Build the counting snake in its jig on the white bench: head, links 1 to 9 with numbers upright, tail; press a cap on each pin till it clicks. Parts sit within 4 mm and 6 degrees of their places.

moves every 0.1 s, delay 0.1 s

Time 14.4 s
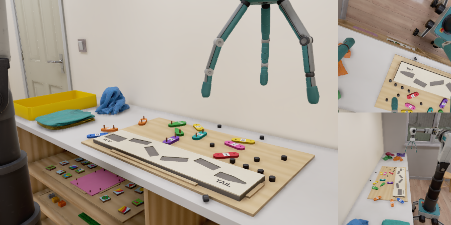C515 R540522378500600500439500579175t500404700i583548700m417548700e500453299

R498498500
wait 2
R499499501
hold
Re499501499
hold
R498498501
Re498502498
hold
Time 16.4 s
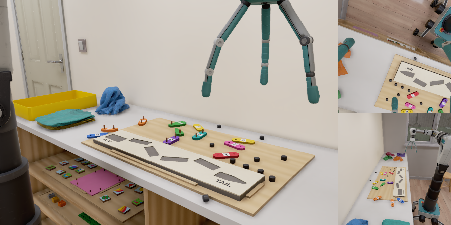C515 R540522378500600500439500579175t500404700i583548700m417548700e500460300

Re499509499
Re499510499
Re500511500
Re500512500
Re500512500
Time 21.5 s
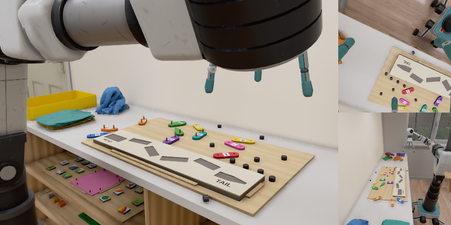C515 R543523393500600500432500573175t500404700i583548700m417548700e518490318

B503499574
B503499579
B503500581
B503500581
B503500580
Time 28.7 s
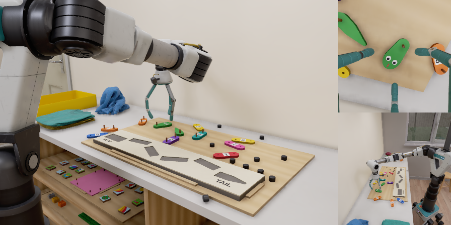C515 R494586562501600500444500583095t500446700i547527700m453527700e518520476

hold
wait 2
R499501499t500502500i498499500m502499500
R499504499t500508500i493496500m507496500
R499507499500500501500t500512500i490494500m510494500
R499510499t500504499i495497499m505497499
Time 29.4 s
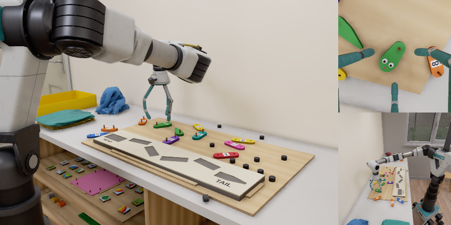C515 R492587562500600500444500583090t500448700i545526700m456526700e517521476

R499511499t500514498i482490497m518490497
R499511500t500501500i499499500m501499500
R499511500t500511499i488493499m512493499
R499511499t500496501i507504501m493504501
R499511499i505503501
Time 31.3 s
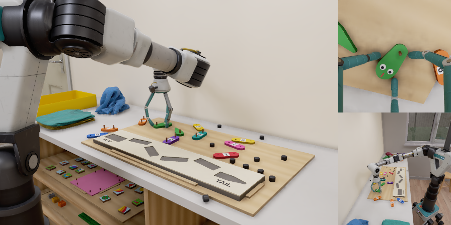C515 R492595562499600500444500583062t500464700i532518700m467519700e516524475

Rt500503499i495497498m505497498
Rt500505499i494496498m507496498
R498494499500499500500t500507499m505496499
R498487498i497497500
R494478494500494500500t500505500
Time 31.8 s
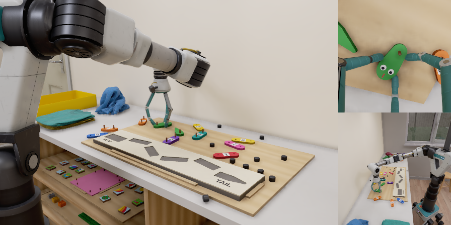C515 R492594562499600500444500583051t500468699i527516699m472517699e516524476

R489469487500487500500m504495499
R481469478500477500500
R473477470500468500500
R468487464500461500500
R465495461500458500500
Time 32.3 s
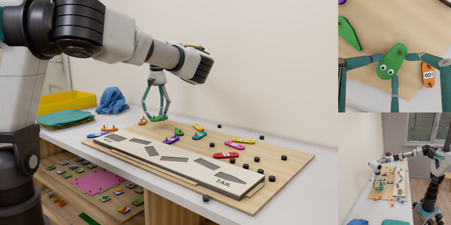C515 R487585557499600500428499569051t500467700i527515699m472517699e520521474

R464498460500456500500m503495499
R464499460499456500500
R464499460499456500500
R464499459499456500500
R463498459500456500500
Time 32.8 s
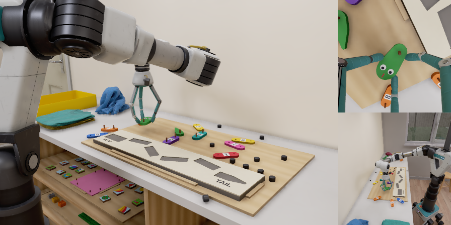C515 R473584542500600500401500517051t500467700i527515699m472516699e523522469

R463498459500456500500
R463499460500456500500
R464501460499456500500
R465503461499457500500t500506498i498496499
R467505463499459500500
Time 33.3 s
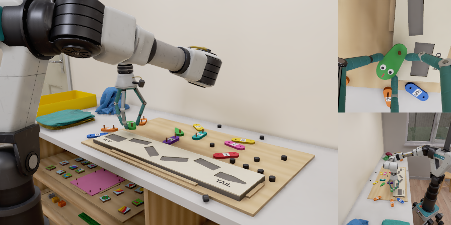C515 R459584526500600500410500457051t500467700i527515699m472516699e524523468

R471505468499465500500
R478505475499474500500
R485503484500484501500
R492502491500492501500
hold
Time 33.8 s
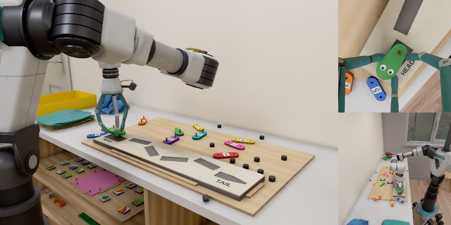C515 R448586515500600500437500422051t500467699i527515699m472516699e522525469

hold
hold
R499502500500502499500
R499506499500505499500
R499509499
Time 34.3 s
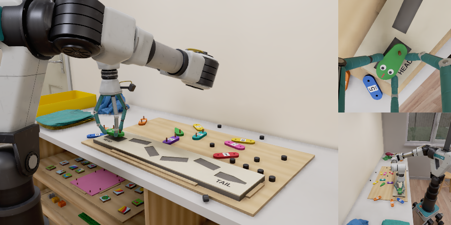C515 R447587514500600500439500421051t500467699i527515699m472516699e522525469

R499510499
R499508500
R499506500
hold
hold
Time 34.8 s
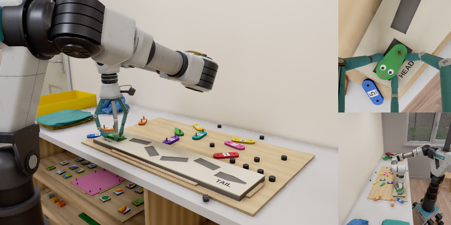C515 R447591514500600499436500423051t500467699i527515699m472516699e522527468

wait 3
R499500499t500503500i499498500m501498500
Rt500501500i500500501m500500501
Rt500499500i501501500m499501500
Rt500498500i502501500m498501500
R499500499t500498500i503501500m497501500
R499498499t500497500i503502500m497501500
R499493499t500490500i510506500m491505500
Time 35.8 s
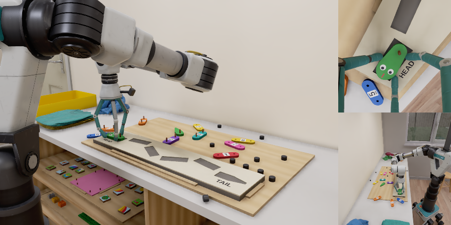C515 R447591514500600500436500423055t500465699i528516699m471517699e522527468

R499487499t500489500i512507500m488507500
R499481499t500493500i508505500m493504500
R499479499t500499500
R499484500
Ri499500500
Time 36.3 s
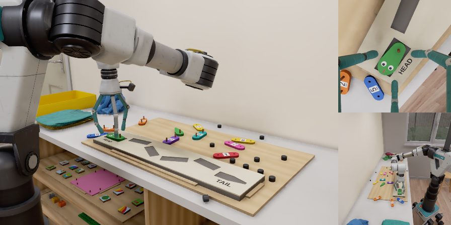C515 R447585514500600500436500423078t500455699i539523699m460523699e522525469

R499496499
R499498499
hold
hold
R496497506t500505500i496497500m504497500
R493494514499498499500
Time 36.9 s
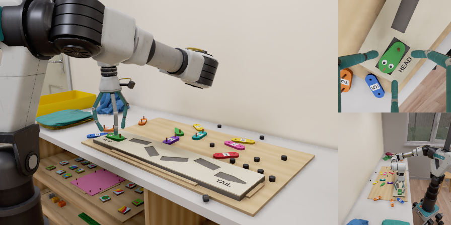C515 R447584514500600500436500423077t500455699i538523699m461523699e522524469

R486494530498496498500t500505500i496497500m504498500
R480495545497494497500t500504500i496498500m504498500
R474497559497492496500t500502500
R471499567496491495500t500504499i494497499m506497499
R471505567496491495500t500501500i499499500m501500500
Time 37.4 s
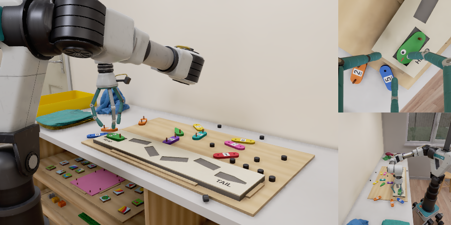C515 R442583529503600496441498419063t500462699i532519699m467519699e513523479

R473512563497492496500m500500501
R479517549498494497500i502501501
R485517535499496498500
R492512519
hold
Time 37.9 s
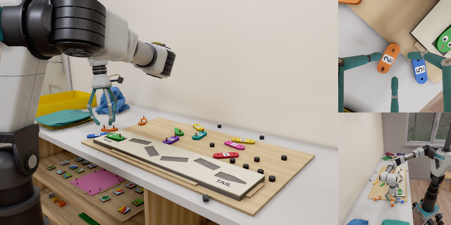C515 R434588551509599491449496414061t500463699i532518700m468519700e492519494

hold
hold
hold
hold
R498504499501499499500
R498509498
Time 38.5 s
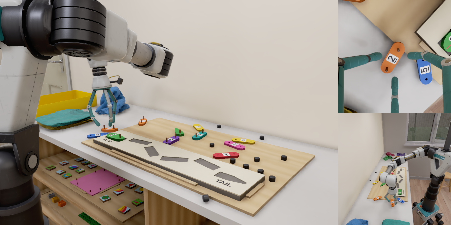C515 R433589552509599491449497414061t500463699i532518700m468519700e490520495

R498513498501498499500
R499514498
R500513498
R500511498
hold
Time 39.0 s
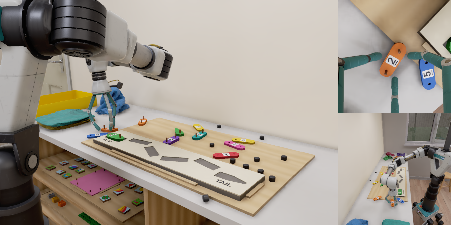C515 R433594552510599492451498413061t500463699i532518700m468519700e489522494

hold
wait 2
Rt500505500i495497500m505497500
Rt500511500i490494500m510494500
Rt500512500i489494500m511494500
Rt500504499i494497498m506497498
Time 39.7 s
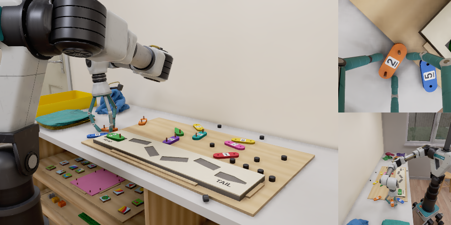C515 R434596552510599492451498413051t500469699i527516700m472516700e489522494

Rt500503499i495497498m505497498
Rt500506499i493496498m506496498
R500495498i495496499
R501488497m503497500
R506477490501501500500
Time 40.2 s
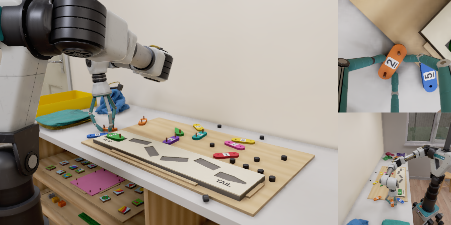C515 R434595552510599492451498413040t500473700i522514699m478513699e489522494

R515465480501501501500
R526463466502501502500i496494499
R538470452502502502500
R546482443502502503500
R550491437502502503500
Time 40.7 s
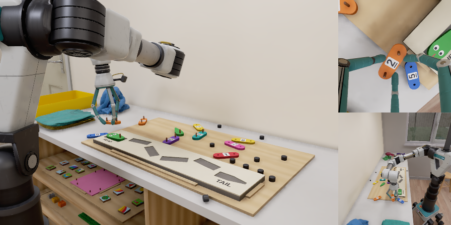C515 R440584543508600495450500413040t500473700i523514699m478513699e502519488

R551496435502502504500
R551498434502502504500
R549501436502502503500
R547506439501502503500
R539509449501502503500
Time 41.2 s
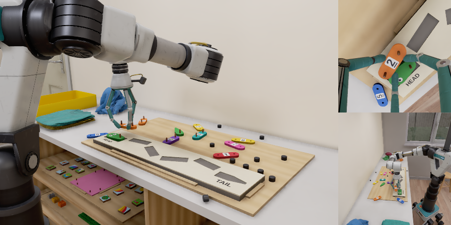C515 R460583518503600499447501415040t500473700i523513699m478513699e528520465

R530511461
R518509475
R508505487
hold
R499500498500500500500i496495499m502496499
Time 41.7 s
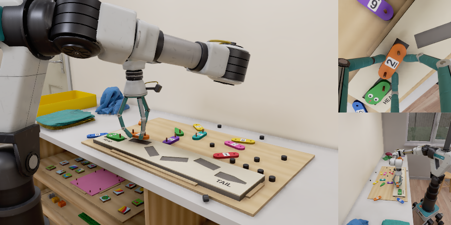C515 R471586503500600500446500416040t500473700i523513699m478513699e539518446

R499499499
hold
R499499500
R499503499
R500506499
